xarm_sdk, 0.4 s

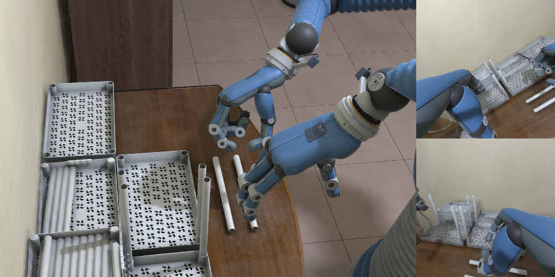R 689 -44 874, 8 54 -84, 100 -8 5, 11, tips 30 49 176, 31 102 179, 11 70 119, -19 64 106. L 646 220 993, 0 0 -100, -100 0 0, 154, tips 27 17 196, 37 -167 198, 7 -168 200, -22 -169 194. Camera 989 1123 1978, -13 -73 -67, -99 15 4
right.set_servo_cartesian([688.9, -44.0, 874.3, 176.9, -33.0, 87.1])
right.set_gripper_position(63)
right.move_thumb(29.8, 48.8, 176.0)
right.move_index(31.3, 102.2, 178.8)
right.move_middle(11.1, 69.8, 119.4)
right.move_ring(-18.5, 64.4, 106.1)
left.set_servo_cartesian([645.9, 219.9, 992.7, 179.9, 0.1, -90.0])
left.set_gripper_position(850)
left.move_thumb(26.6, 17.3, 196.4)
left.move_index(37.1, -167.1, 198.5)
left.move_middle(7.1, -167.7, 199.6)
left.move_ring(-22.0, -168.6, 193.7)

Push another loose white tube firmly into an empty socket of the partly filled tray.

right.set_servo_cartesian([669.3, -64.7, 812.0, 178.6, -12.5, 89.0])
right.set_gripper_position(61)
right.move_thumb(29.9, 48.8, 176.0)
right.move_index(31.0, 101.7, 178.6)
right.move_middle(11.1, 69.9, 119.6)
right.move_ring(-18.6, 64.3, 105.7)
left.set_servo_cartesian([645.9, 220.0, 992.5, 180.0, 0.0, -90.1])
